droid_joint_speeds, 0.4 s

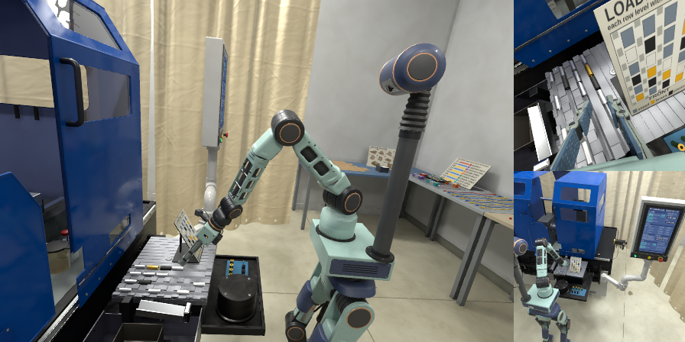R joints -25 43 -24 120 -27 -17 52, 594 27 908, 57 -2 -82, -16 -98 -8, 36. Torso joints 428. Base. Camera 375 886 1514, -2 -96 -26, -100 0 9

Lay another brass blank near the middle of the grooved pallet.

[0.62, -0.39, 0.56, 0.45, -0.22, 0.23, 0.35, 0.74, 0.000, 0.000, 0.000, 0.000]
